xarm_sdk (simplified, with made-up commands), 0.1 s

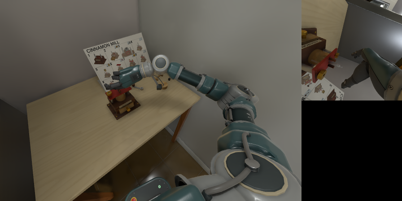R 565 -45 211, 76 55 -35, -58 81 2, 96, tips 16 -11 123, 23 103 125, 6 102 125, -10 40 66, -21 39 60. Base. Camera 124 -35 554, 59 -25 -77, -40 -92 0
arm.set_servo_cartesian([564.5, -45.5, 210.7, 176.5, 69.5, -147.8])
arm.set_gripper_position(850)
arm.move_thumb(16.1, -11.1, 123.3)
arm.move_index(22.6, 103.4, 125.0)
arm.move_middle(5.7, 101.7, 125.4)
arm.move_ring(-9.9, 40.3, 65.8)
arm.move_little(-21.0, 39.1, 59.6)
base.move(0.0, 0.0, 0.0)

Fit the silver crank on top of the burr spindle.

arm.set_servo_cartesian([564.5, -45.5, 210.7, 176.5, 69.5, -147.7])
arm.move_thumb(16.1, -12.1, 123.2)
arm.move_index(23.8, 105.6, 124.2)
arm.move_middle(5.9, 105.6, 124.8)
arm.move_little(-20.7, 39.1, 59.8)
base.move(-0.1, 0.1, 0.0)
